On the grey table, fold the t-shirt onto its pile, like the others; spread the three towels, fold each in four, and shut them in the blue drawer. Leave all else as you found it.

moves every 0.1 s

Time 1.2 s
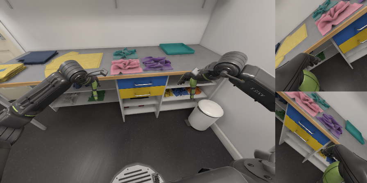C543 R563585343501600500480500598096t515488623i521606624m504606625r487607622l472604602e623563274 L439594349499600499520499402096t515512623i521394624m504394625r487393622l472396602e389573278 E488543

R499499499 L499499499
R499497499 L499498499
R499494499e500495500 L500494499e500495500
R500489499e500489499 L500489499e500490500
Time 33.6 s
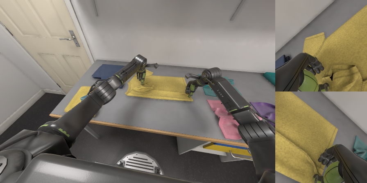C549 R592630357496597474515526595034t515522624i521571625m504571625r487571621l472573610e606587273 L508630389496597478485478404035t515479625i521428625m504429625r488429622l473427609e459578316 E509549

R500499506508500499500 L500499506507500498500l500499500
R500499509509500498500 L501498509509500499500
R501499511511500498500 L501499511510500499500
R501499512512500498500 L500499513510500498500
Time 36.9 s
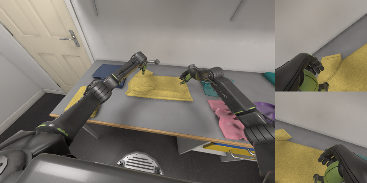C549 R576614376462591518527492596034t515523624i521571625m504571625r487571621l472573610e609586270 L511615403502599513485514402034t515477624i521429625m504429625r488429622l472426609e454579317 E509549

R465486504500507532500e497501503
R465483504498508535500e497501503
R465478504497509538500e497501503
R466473505495510541500e496502503
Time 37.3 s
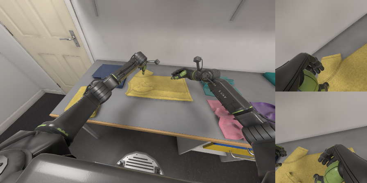C549 R559605378422558524538514591034t515523624i521571625m504571625r487571621l472573610e608586271 L511615403502599513485514402034t515477624i521429625m504429625r488429622l472426609e454579317 E509549

R469470505492510544500e496501504
R475468506490511546500e496501504
R482465508488511549500e496502504
R488465509485511552500e495502504
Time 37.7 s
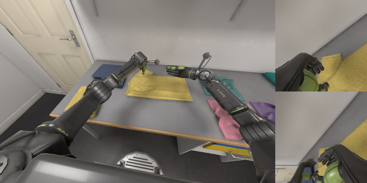C549 R549588382406497534527555579034t515523624i521571625m504571625r487571621l472573610e607587272 L511615403502599513485514402034t515477624i521429625m504429625r488429622l472426609e454579317 E509549

R495466511483512553500e495502504
R503469513481512555500e495502504
R510475514478511557500e495502504
R516482515477510558500e495502504
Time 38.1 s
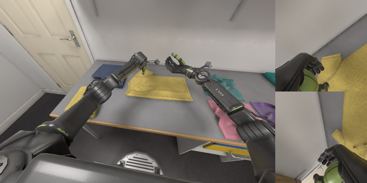C549 R553574390443444559479580556034t515523624i521571625m504571625r487571621l472573610e605587273 L511615403502599513485514402034t515477624i521429625m504429625r488429622l472426609e454579317 E509549

R520490516476510558500
R523500516475510558500
R523509514474510559500
R522517512474510559500
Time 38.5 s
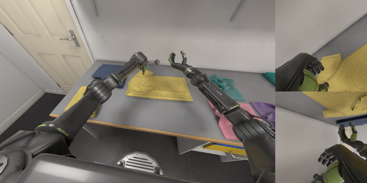C549 R566576398507450586423552537034t515523624i521571625m504571625r487571621l472573610e603588275 L511615403502599513485514402034t515477624i521429625m504429625r488429622l472426609e454579317 E509549

R516518511475510557500
R506512510478511553500
R496505509480511549500
R492505507480512546500
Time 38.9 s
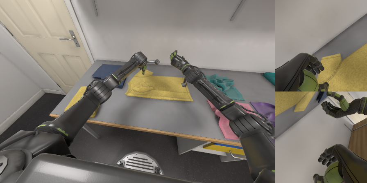C549 R570584403544503590410494544034t515523624i521571625m504571625r487571621l472573610e601586279 L511615403502599513485514402034t515477624i521429625m504429625r488429622l472426609e454579317 E509549

R495510503479514545500
R499517497477516544500
R503521492476518541500e492495509
R508521487477519536500e496494507
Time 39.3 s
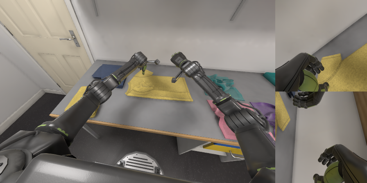C549 R571594400544561566440464572034t515523624i521571625m504571625r487571621l472573610e597584283 L511615403502599513485514402034t515477624i521429625m504429625r488429622l472426609e454579317 E509549

R512520484479520531500e498496504
R512519482481520527500e498497503
R509516480482520524500e498497503
R506513480483518521500e498498502
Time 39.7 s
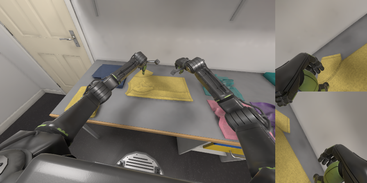C549 R575604391527590533480472594034t515523624i521571625m504571625r487571621l472573610e597582284 L511615403502599513485514402034t515477624i521429625m504429625r488429622l472426609e454579317 E509549

R503511480485516519500e498498503
R500508481486514516500e498498502
R500507483488512513500e498498502
R499505485490510511500e499498502
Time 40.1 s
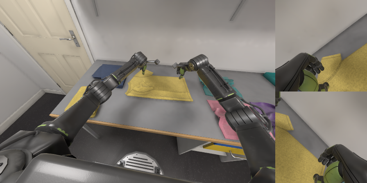C549 R575609383509599510505489599034t515523624i521571625m504571625r487571621l472573610e597582284 L511615403502599513485514402034t515477624i521429625m504429625r488429622l472426609e454579317 E509549

R498503487491509509500
R498501489493507506500
R498500492495504504500
R499500495497502502500
